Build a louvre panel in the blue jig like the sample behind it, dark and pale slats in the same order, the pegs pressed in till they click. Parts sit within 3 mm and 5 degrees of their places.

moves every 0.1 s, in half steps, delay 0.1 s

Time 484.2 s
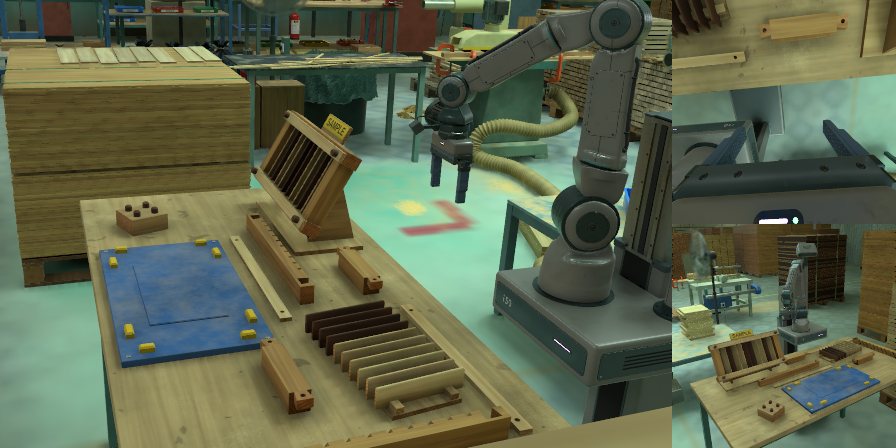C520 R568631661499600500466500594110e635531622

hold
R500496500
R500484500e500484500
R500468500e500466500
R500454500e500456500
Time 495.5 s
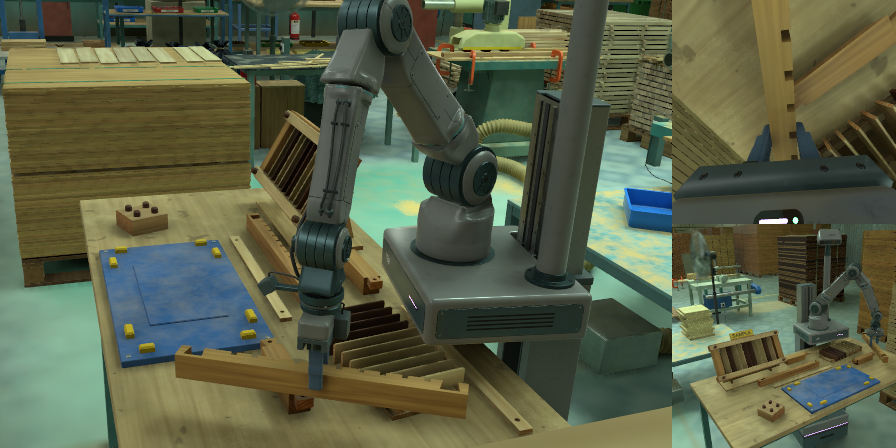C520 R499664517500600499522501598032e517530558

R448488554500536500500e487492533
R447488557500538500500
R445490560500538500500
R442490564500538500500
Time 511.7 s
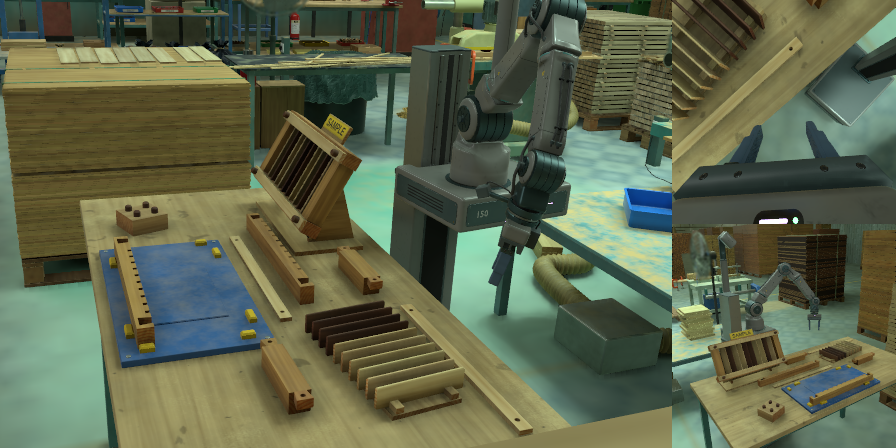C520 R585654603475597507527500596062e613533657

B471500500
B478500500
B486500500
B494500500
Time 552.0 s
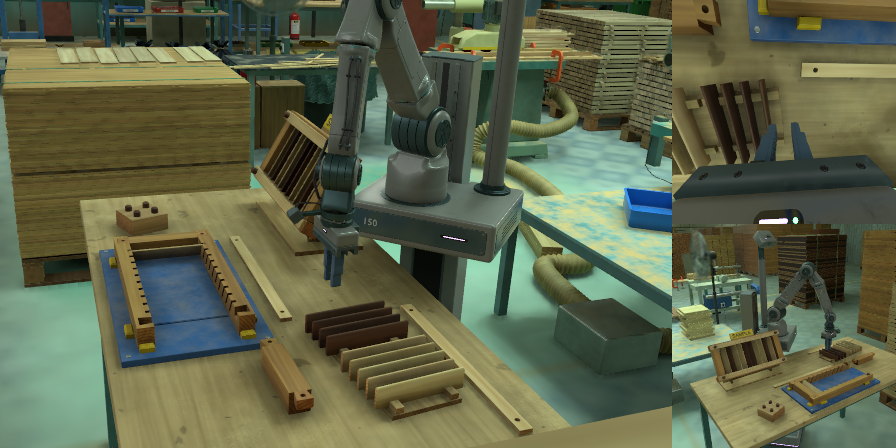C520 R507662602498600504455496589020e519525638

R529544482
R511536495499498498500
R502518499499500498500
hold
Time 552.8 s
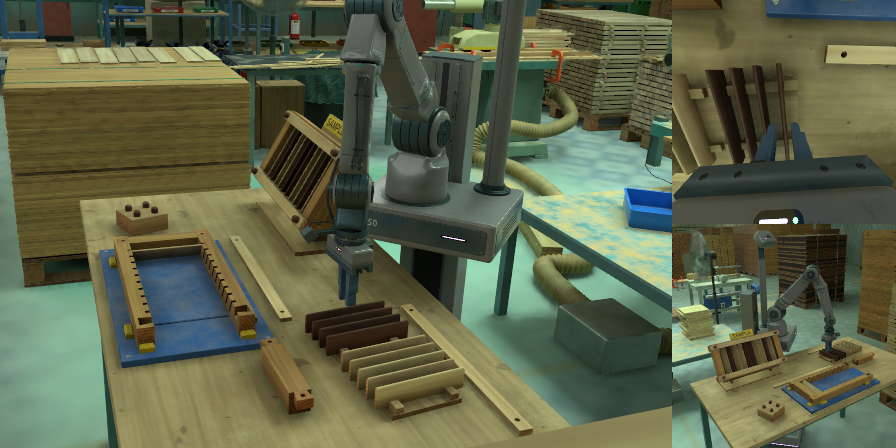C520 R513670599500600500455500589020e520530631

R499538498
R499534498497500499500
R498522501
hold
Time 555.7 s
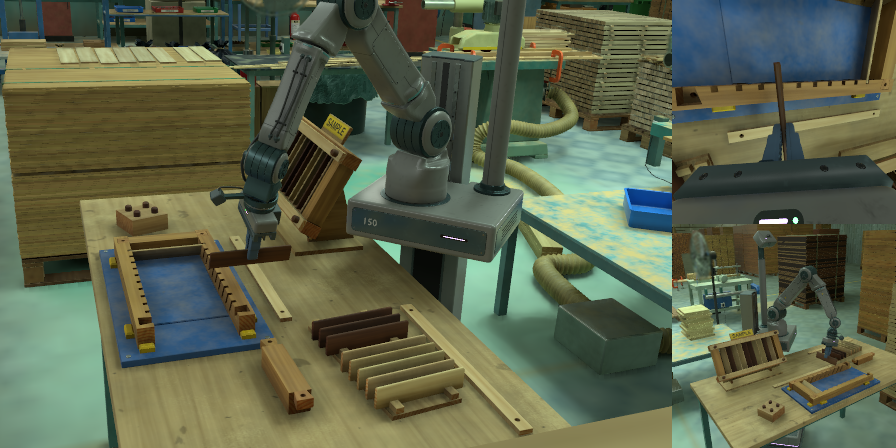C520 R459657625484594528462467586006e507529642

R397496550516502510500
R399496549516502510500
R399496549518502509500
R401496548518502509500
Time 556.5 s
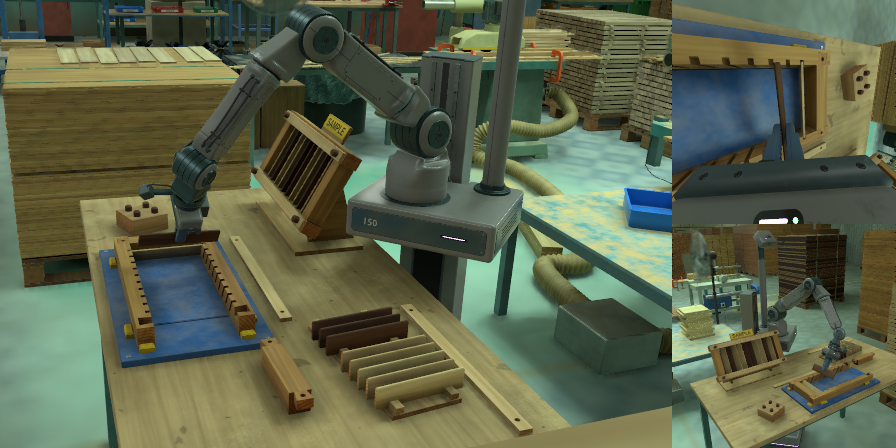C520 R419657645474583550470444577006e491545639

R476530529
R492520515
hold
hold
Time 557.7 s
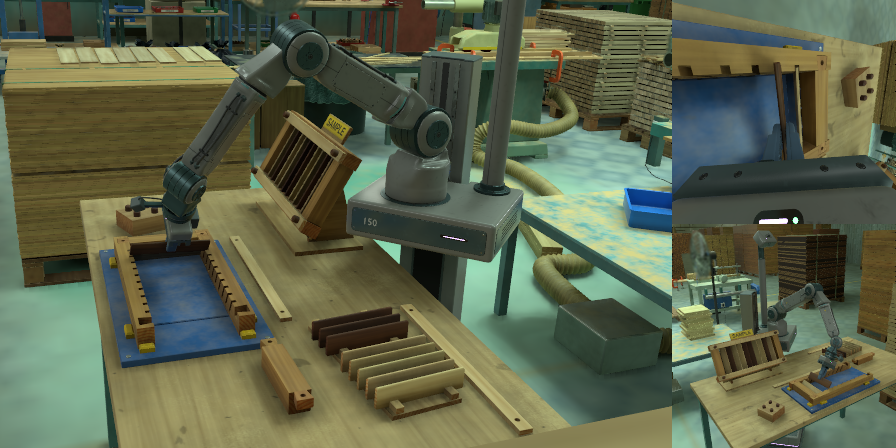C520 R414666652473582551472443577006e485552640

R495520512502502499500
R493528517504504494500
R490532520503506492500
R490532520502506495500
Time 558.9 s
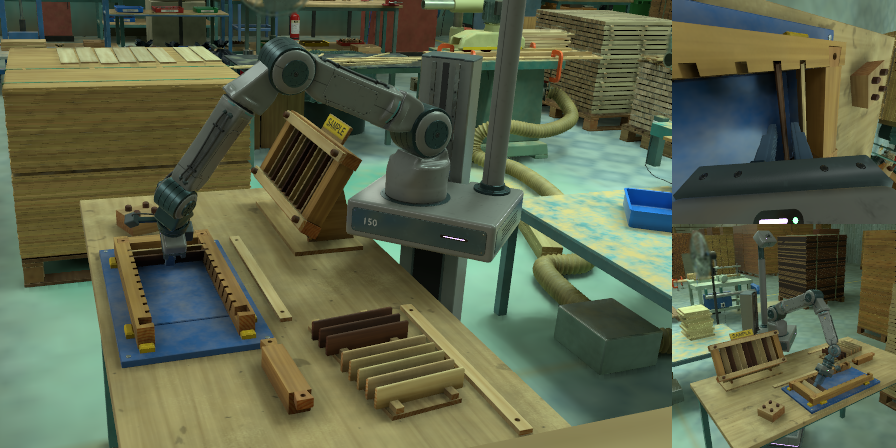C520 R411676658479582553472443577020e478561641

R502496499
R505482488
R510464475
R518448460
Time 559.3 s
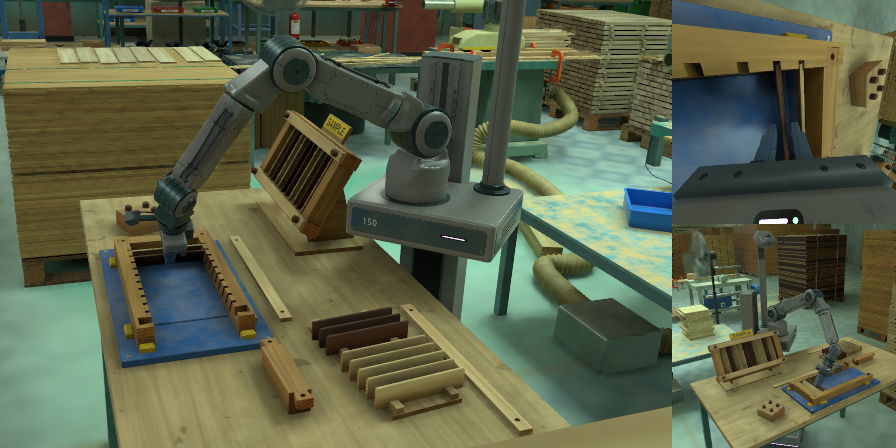C520 R412673657479582553471443577020e479560641

R531442449497500499500
R554454438494500496500
R574472433491498495500
R588490429488498495500
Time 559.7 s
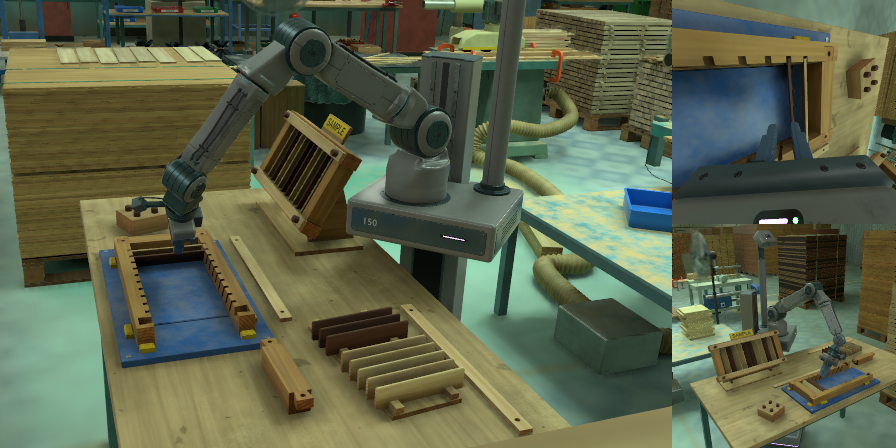C520 R420663646480584551470445578020e486551639

R590496429487498495500e540462492
R593498430487498495500e537466493
R592498433487498495500
R593500430488498493500
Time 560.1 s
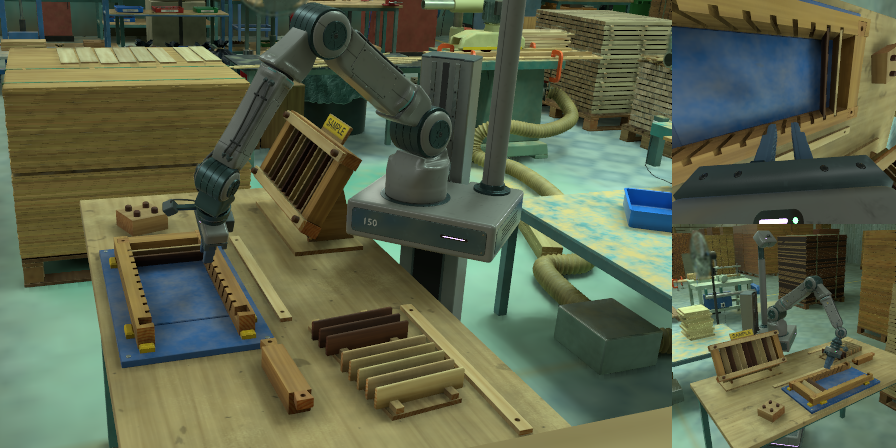C520 R439662631482589542467454582020e495543637

R593500430488498493500
R593498430486498494500
R591498431486498494500
R591498431488498493500
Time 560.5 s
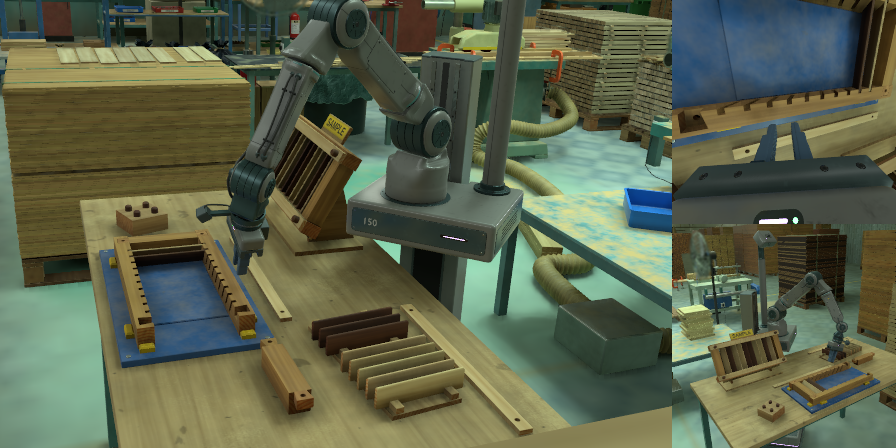C520 R459662616485593533464464586020e503537634

R591500431488498495500
R593498430488498495500
R594498432488498493500e529490490
R593500430486496494500e524492490
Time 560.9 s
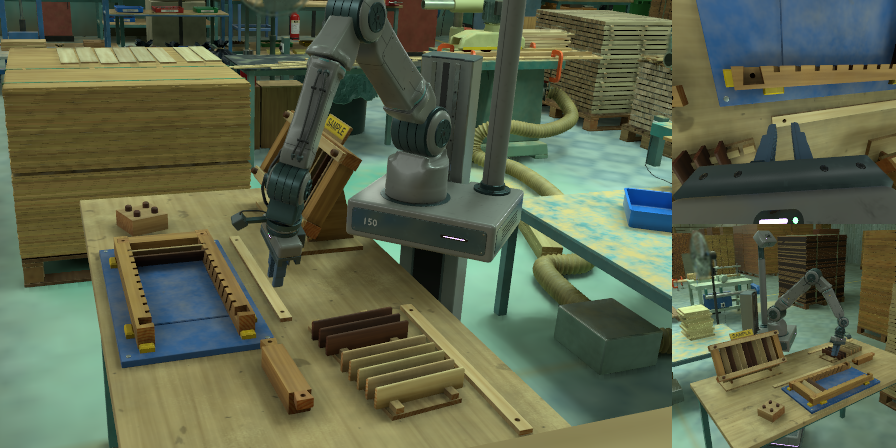C520 R479662602488596525461473588020e511534631

R591500431486496494500
R593498430488498493500
R593498430488498493500
R592498429486498494500
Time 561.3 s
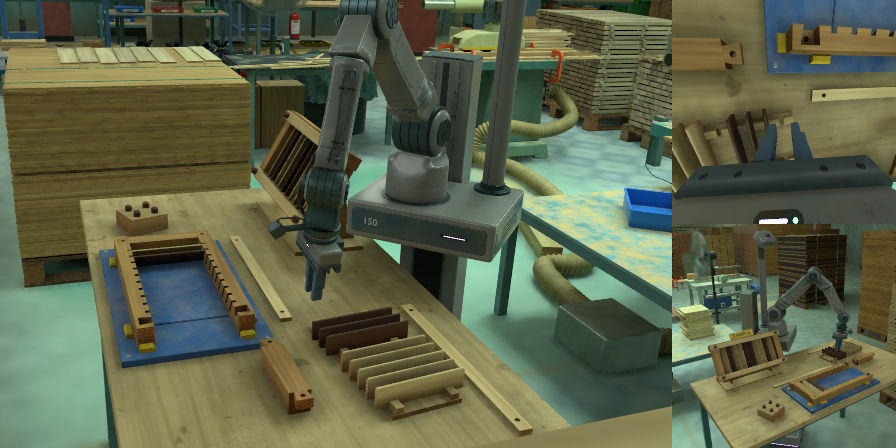C520 R499662587493599515458483589020e517533628

R593498430486498494500
R593498430488498493500
R589500432488498495500
R580512441488498495500
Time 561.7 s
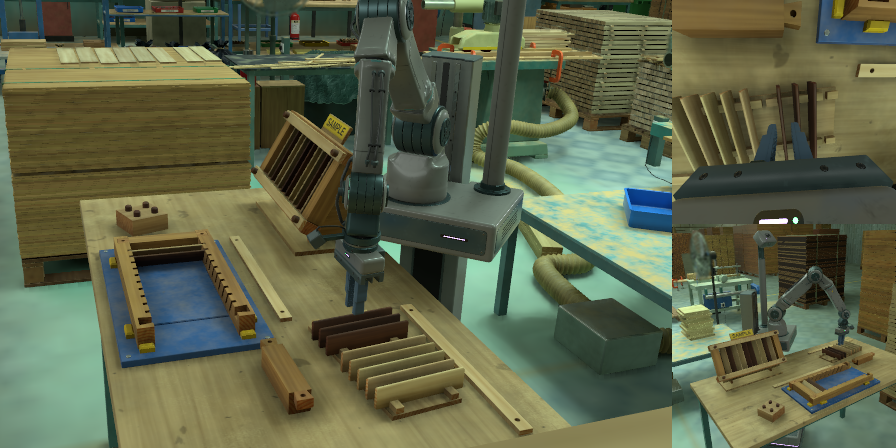C520 R518661572497600506456493590020e525534623

R566526452491498495500
R539540470494498496500e504530471
R517542485e495530476
R505528496
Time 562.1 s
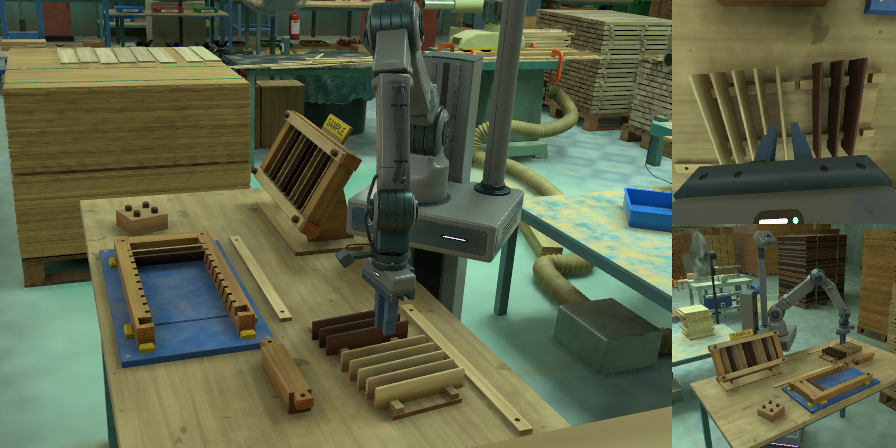C520 R530667564500600501455499589020e529538617

hold
hold
hold
hold
hold
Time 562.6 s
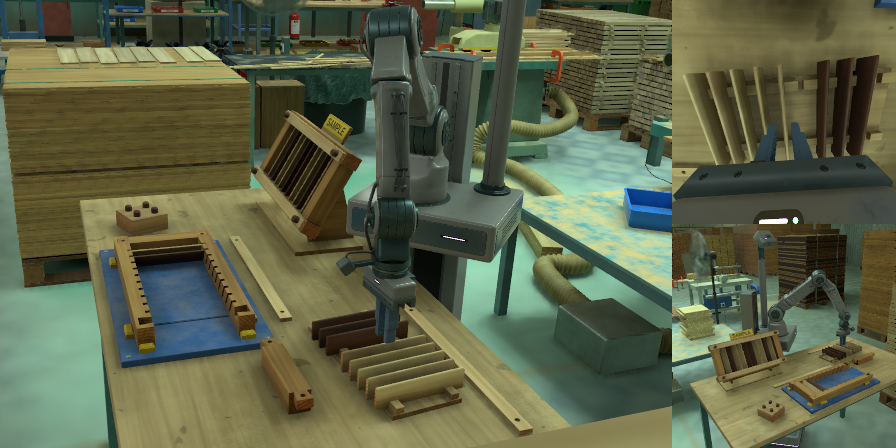C520 R530670563500600500455500589020e529540615

R501514502
R499530503
R498538501
R500536500498500501500
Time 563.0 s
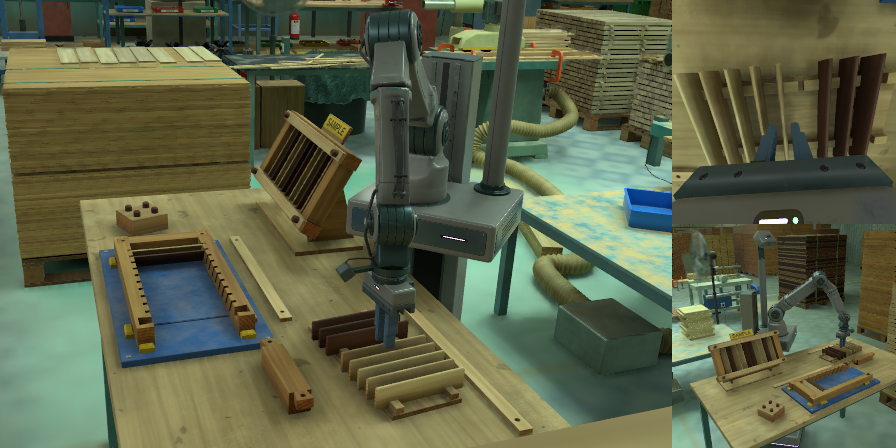C520 R530674564500600500455500589020e529542614

R499522503
hold
hold
hold
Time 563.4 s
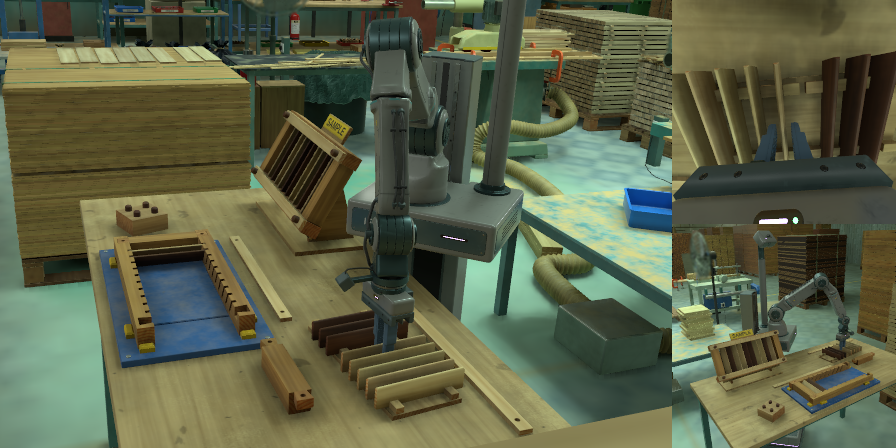C520 R530678564500600500455500589020e529545611

R502500499500500500480
hold
R500500500
hold
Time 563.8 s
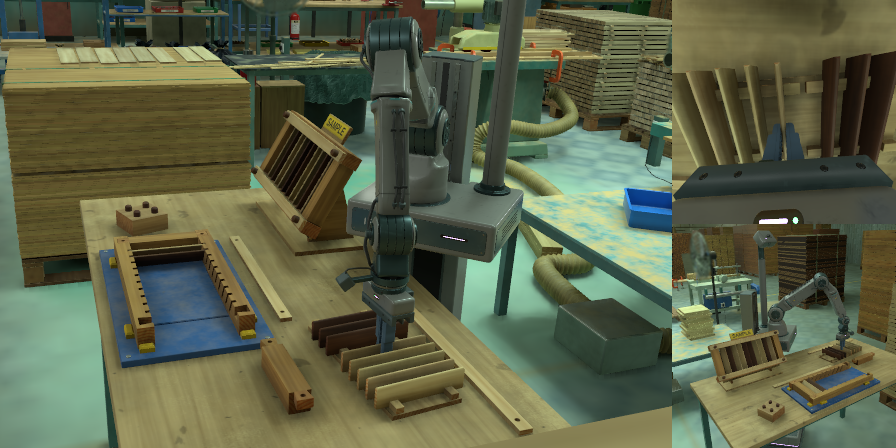C520 R530677564500600499455500589006e529545611

R500496500
R500480500
R500460500
R498442501
R493434503
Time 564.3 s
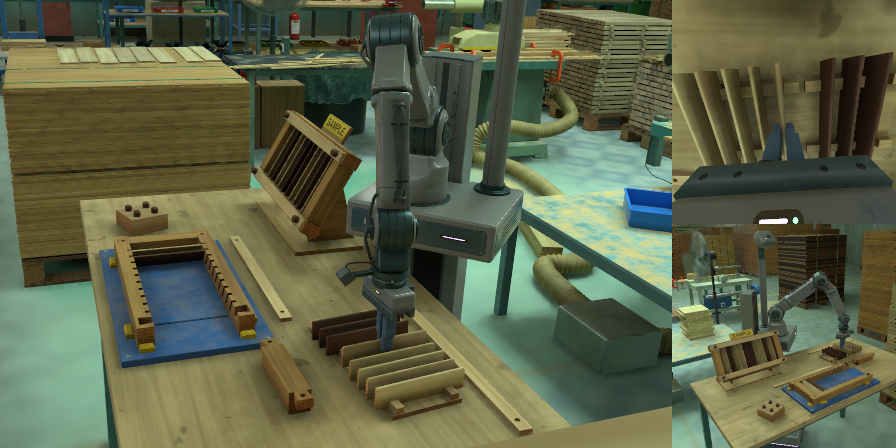C520 R530673564500600499455500589006e529542613

R477436513503500501500
R461444525506500504500
R436466542510502506500
R416484556512502507500
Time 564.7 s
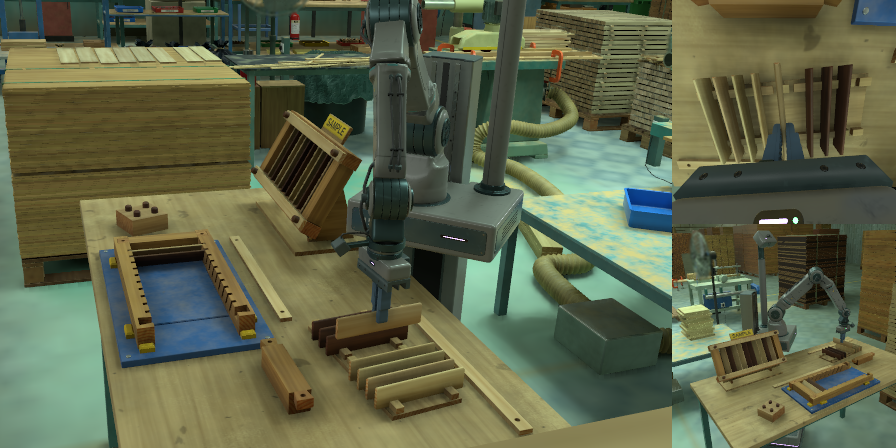C520 R526660566498600501455498589006e528534621

R406496563514502506500
R404498564514502506500e464496522
R406498563512502507500e465498519
R404498562513502509500e470500517
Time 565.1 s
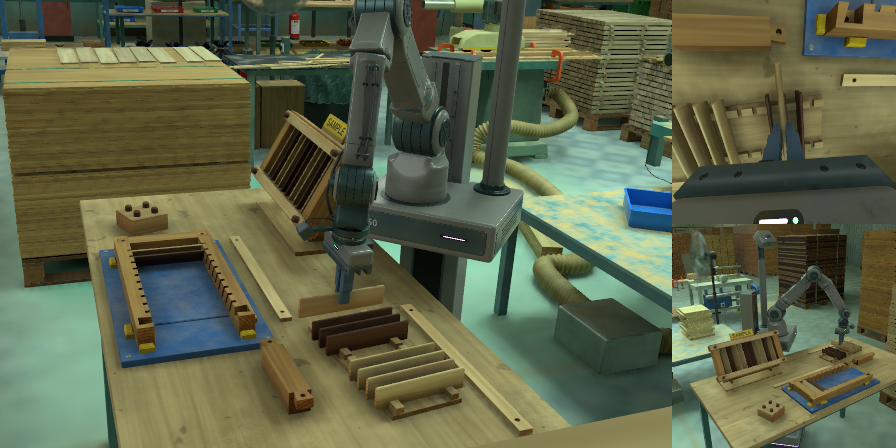C520 R507658579494599510457488589006e523532626

R404498564513502509500
R406498563513502509500
R406496563512502507500
R405496562514502506500
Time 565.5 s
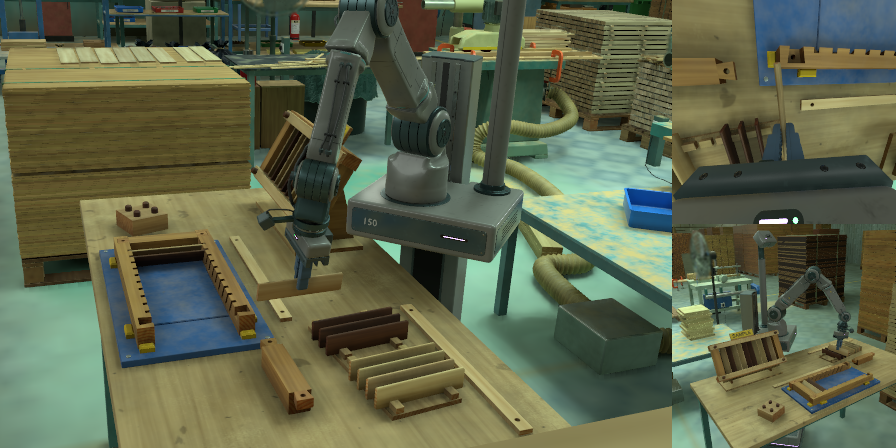C520 R487658592488597520459477588006e516532630

R405498562515502508500
R406498563513502509500
R406496563513502509500e466512512
R404496564512502507500
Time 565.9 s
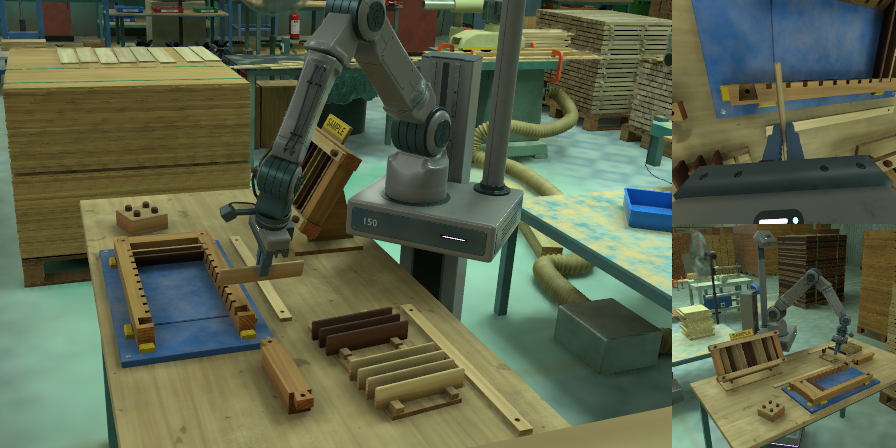C520 R467657605483594530462466586006e510534632

R404498562512502507500
R405498562513502509500
R408496562515502508500
R406496563514502506500
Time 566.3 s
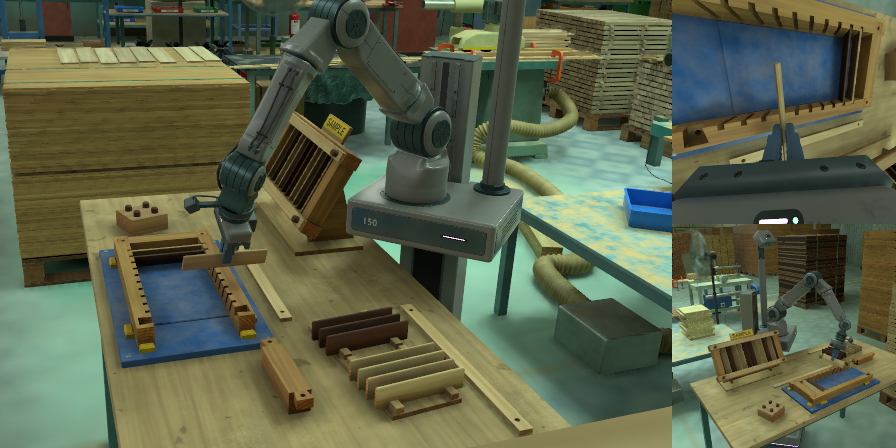C520 R447657619479590538465456583006e503538634

R406498563512502507500
R410500562512502507500
R422510560511500508500
R438522555507500505500e464534509
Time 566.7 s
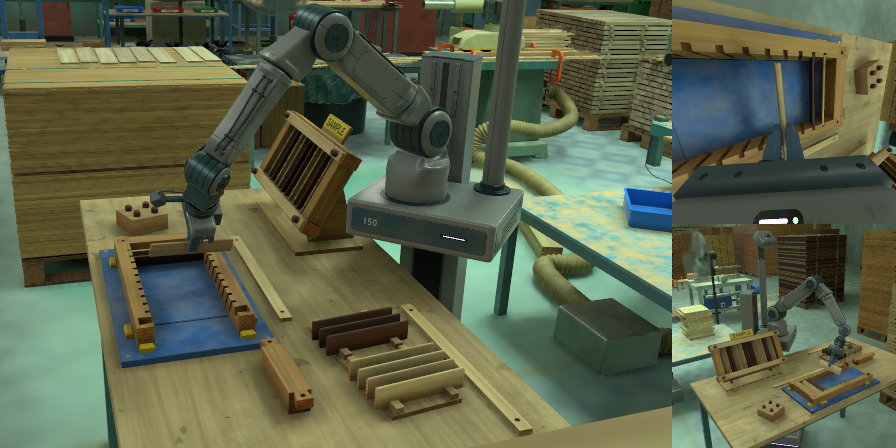C520 R427656632475585547469447579006e495544635

R461530543504500503500e469530509
R477530531503500501500e478524504
R492520515e488514499
R497508504501500502500
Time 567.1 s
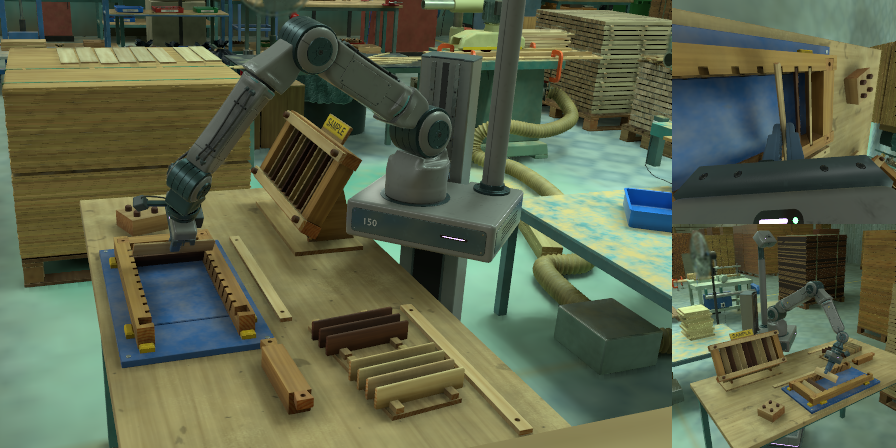C520 R418662641474582551471443577006e488550636

hold
hold
R501502502
R498506505498502501500
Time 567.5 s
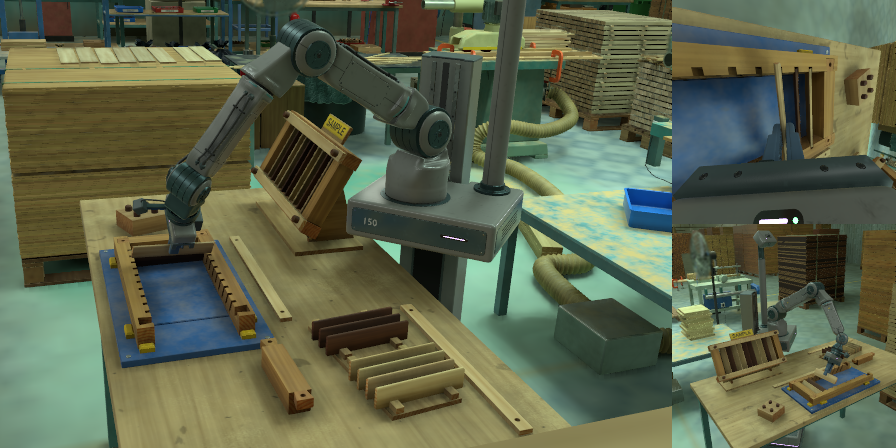C520 R417663642473582551471442576006e488551636

R495512509
R496516511
R498516510
R503512510
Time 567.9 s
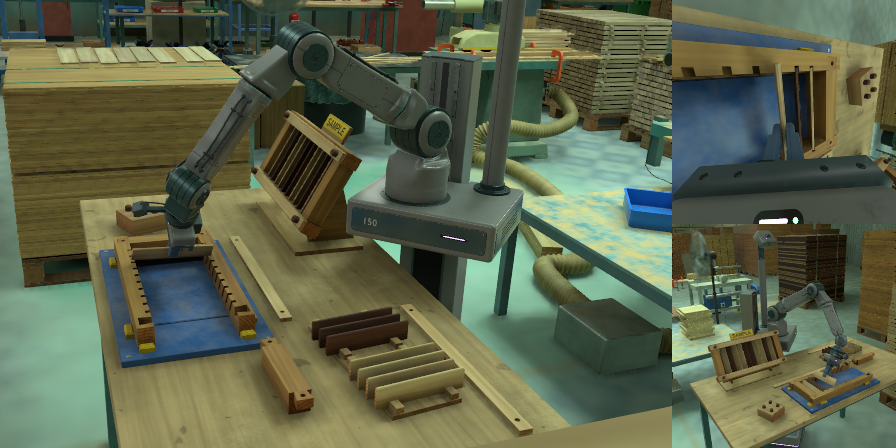C520 R417666644473582551472443577006e487553636

R501514511
R495518513502502499500
R493528517502504495500
R490534520503506492500
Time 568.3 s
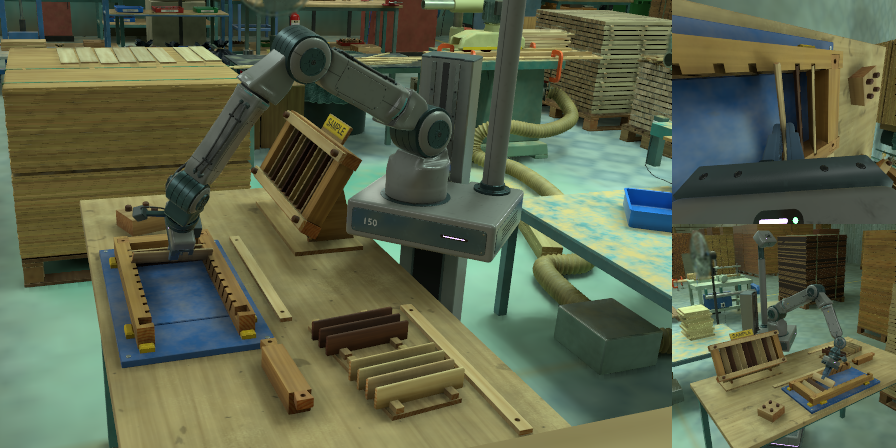C520 R416669646474582552472442577006e486554636

R491534522503506492500
R492528520
R496516511
hold
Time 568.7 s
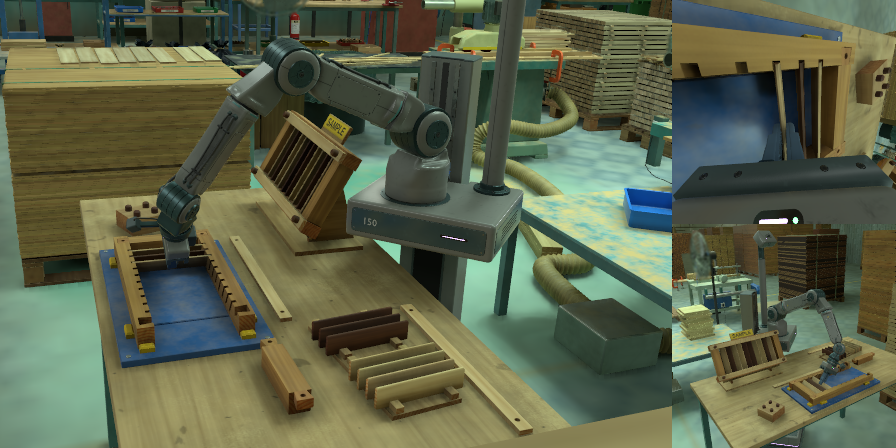C520 R414675650479582554472443577006e480561638

hold
R498502501500500500514
hold
R500502500
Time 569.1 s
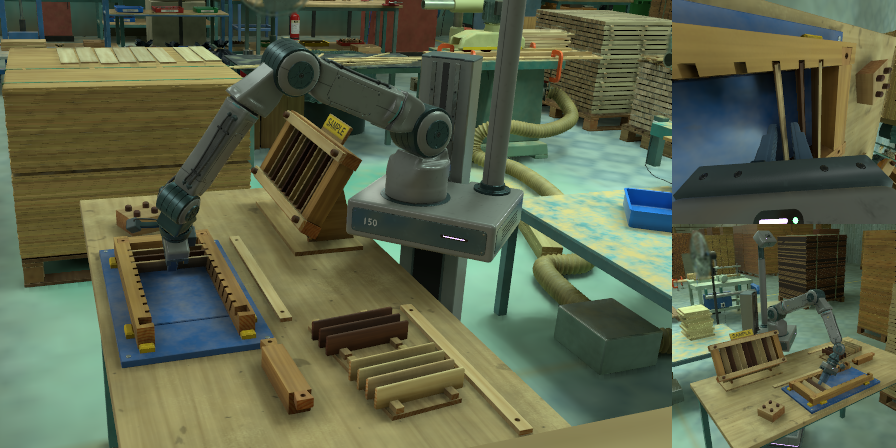C520 R414676650479582554472443577020e480561638

hold
R504490494
R507472483
R515454466
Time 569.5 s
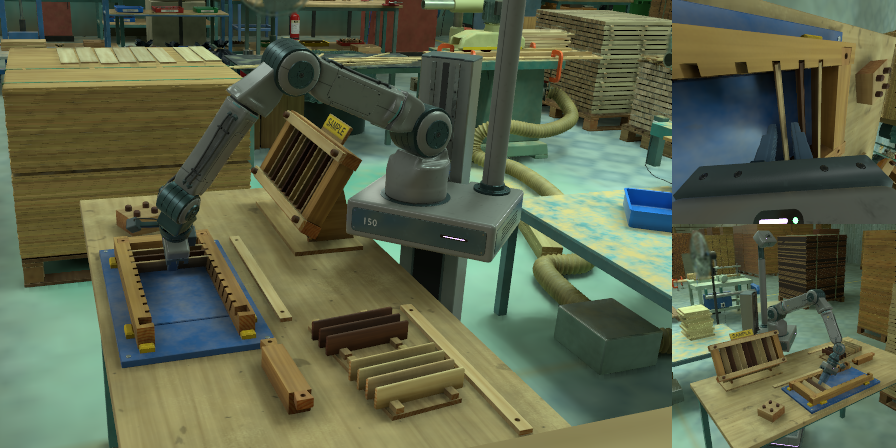C520 R414674650479582554472443577020e480561637

R522442454498500501500
R542448444495498498500
R565462437492498497500
R582480431491498495500e540458492
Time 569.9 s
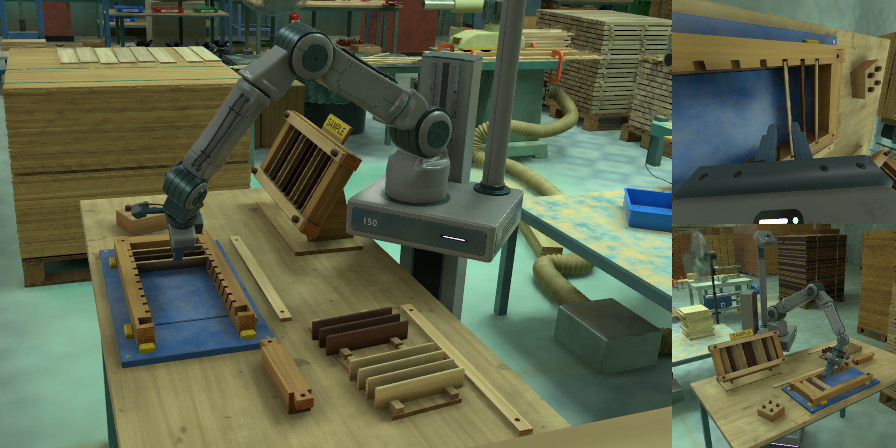C520 R421664640479583551471445578020e486553636

R590492429488498495500
R591498431488498493500
R593500430486498494500
R594500432487498495500
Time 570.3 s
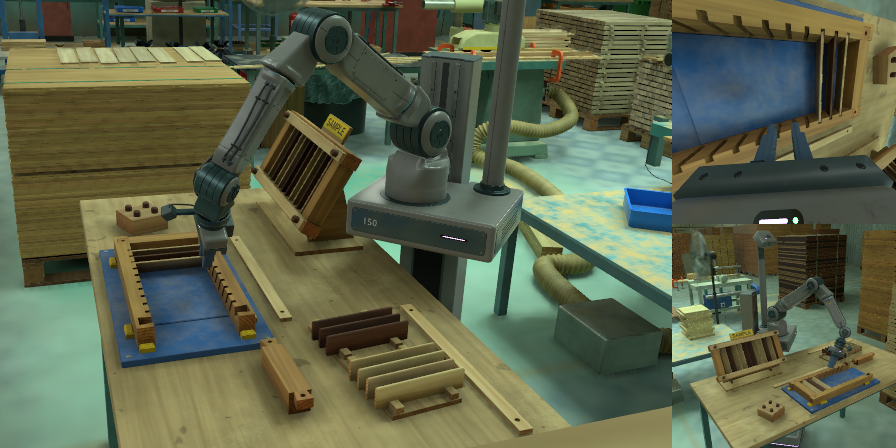C520 R440662625482588543468453582020e495545634

R592500433488498495500
R594498432488498493500
R593498430488498493500
R593498430486498494500e530482492
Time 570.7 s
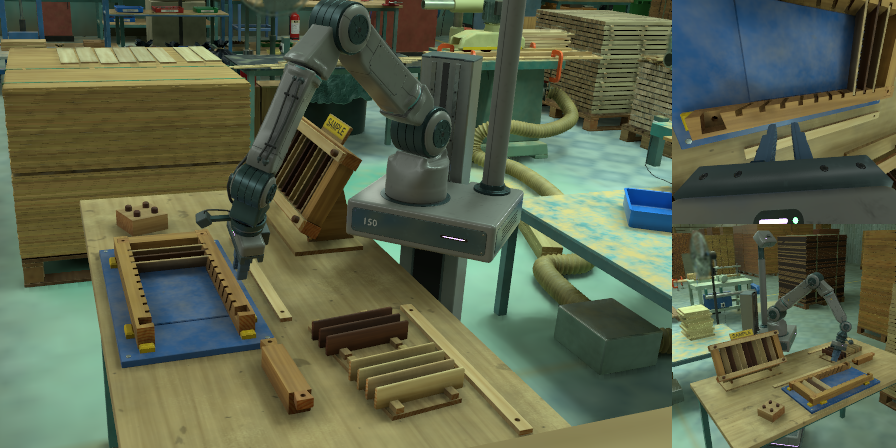C520 R460662610485592535464462585020e504540631

R592500433486498494500e528486493
R592498433486498494500e531488490
R594498432488496493500e533492486
R593498430488496495500e532494484
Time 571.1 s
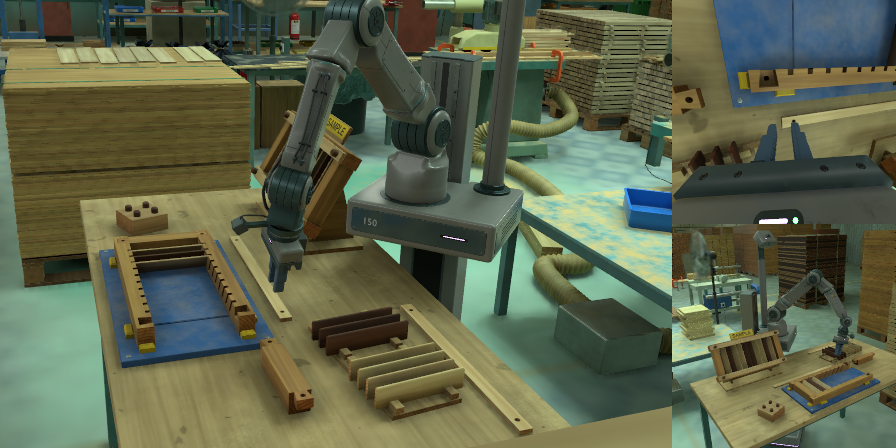C520 R480662596488596525461472588020e511536629

R592500433488498495500
R592498433486498494500
R593498430486498494500
R593498430488498493500
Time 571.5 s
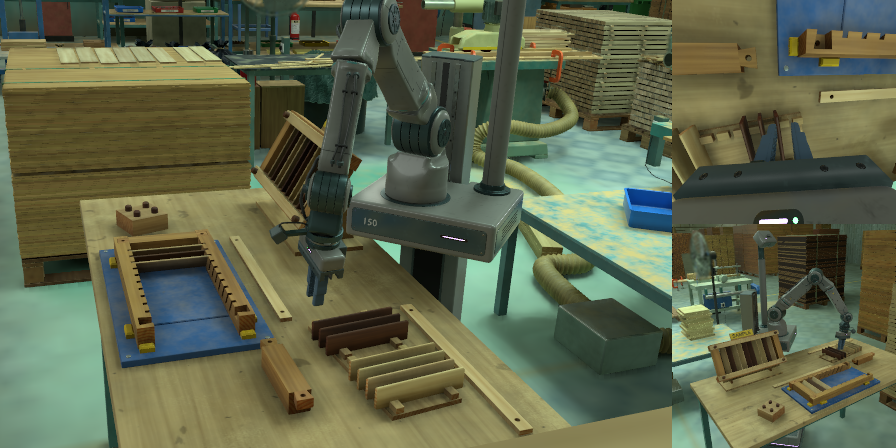C520 R499661582492598516459482589020e518535625

R595498430488498493500
R591498431488496493500
R592498433488496493500
R586506438488498495500e524514477
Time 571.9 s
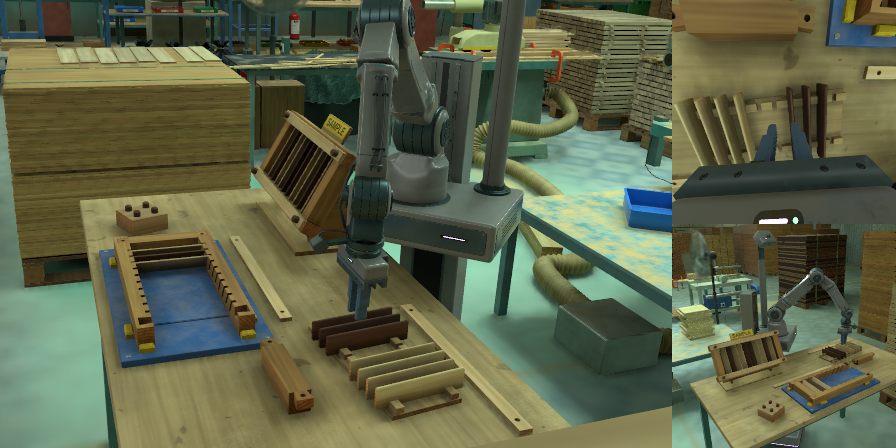C520 R519661567496600507456492589020e525536620

R576520445488498495500
R554534460491498495500
R528542480
R510536493
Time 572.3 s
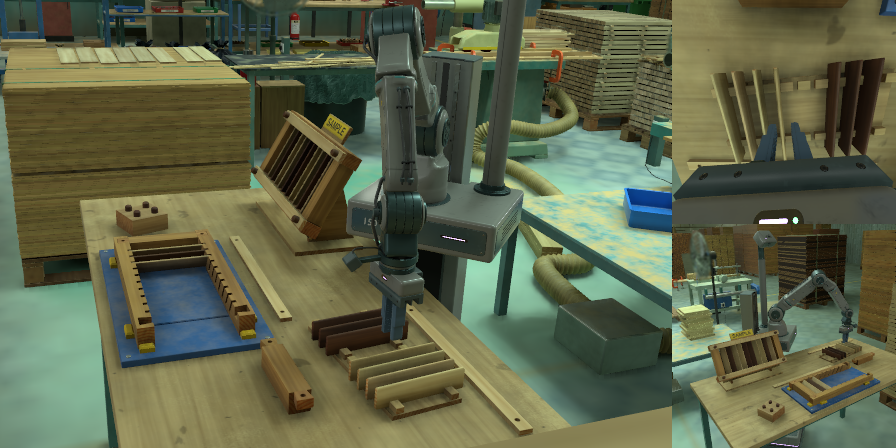C520 R533666557500600501454499589020e530540615

R502518499
hold
hold
hold
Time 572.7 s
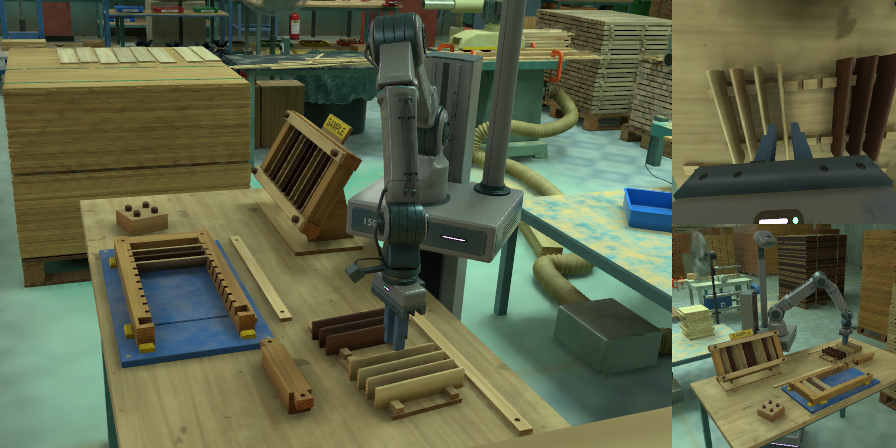C520 R534669557500600500455500589020e531543612

hold
R498500501
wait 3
R500514500
R500530500498500501500
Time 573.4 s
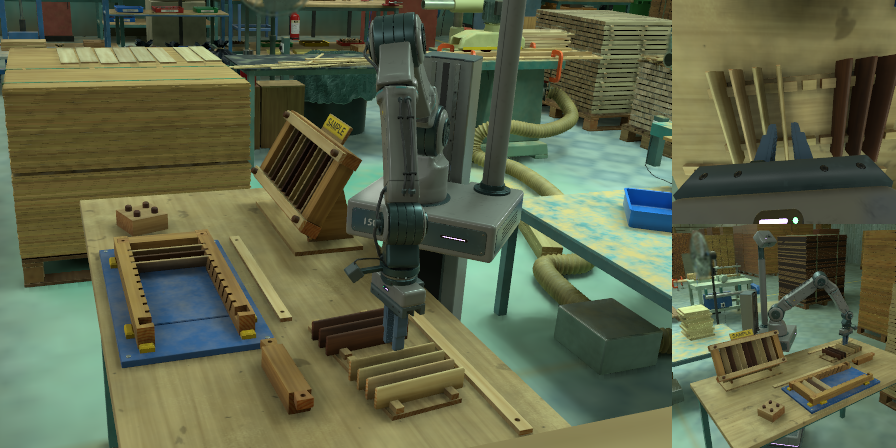C520 R534670557500600500455500589020e530543612

R500540500
R501534502497500499500
R501522502
hold
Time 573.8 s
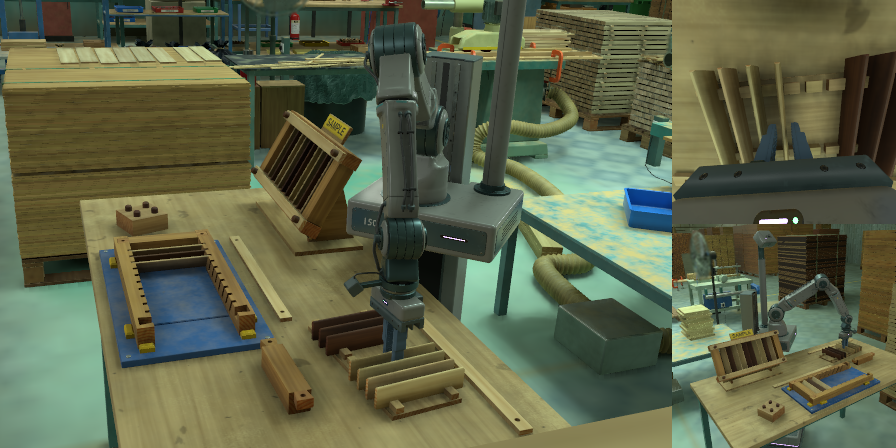C520 R534677557500600499455501589020e531547609

R499500498
hold
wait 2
R500500500500502500480
hold
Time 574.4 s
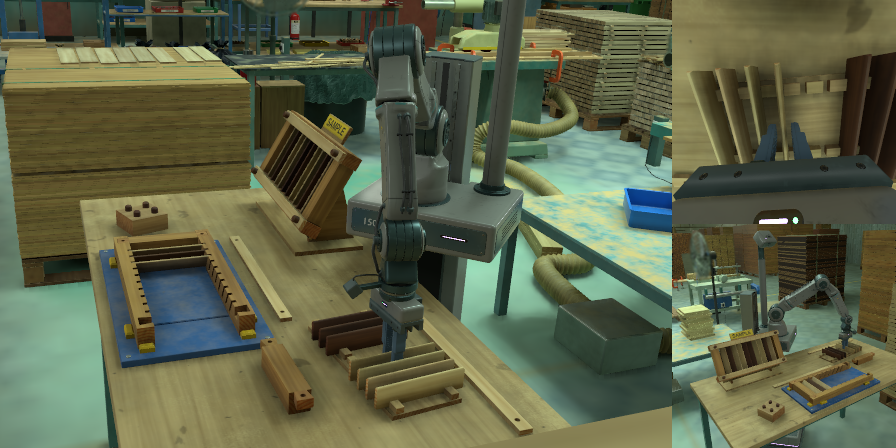C520 R534677557500600499455501589020e530548609

R500500500500500500500
hold
R500488500
R500470500
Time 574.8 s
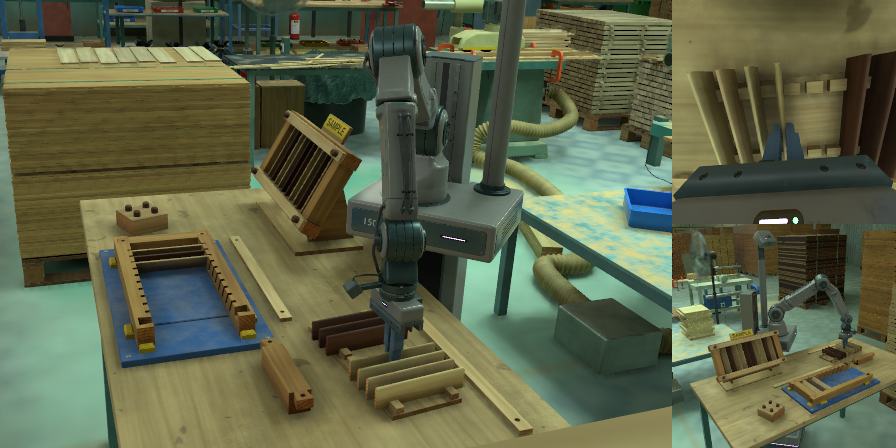C520 R534677557500600499455501589006e530548609

R498450501
R498436501
R488432508503500501500
R472438520505500502500
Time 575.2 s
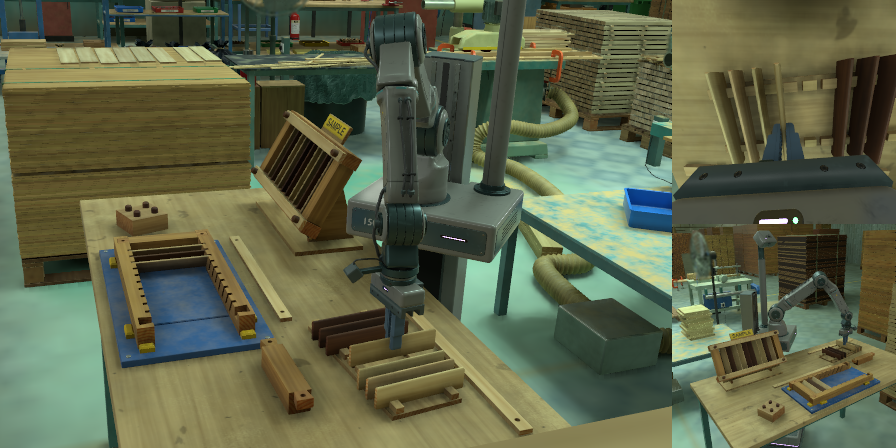C520 R534668557500600499455501589006e531542613

R448454534506500504500
R423476548510502506500
R409492560512502507500e467490523
R406498563515502508500e464494522
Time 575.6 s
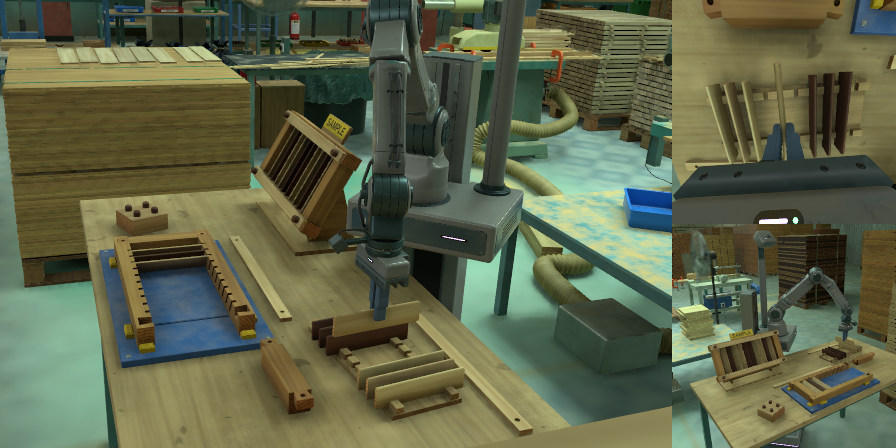C520 R523658563497600503456496589006e528535620

R404498564515502508500
R405498562513502509500
R404498562513502509500
R405498562512502507500
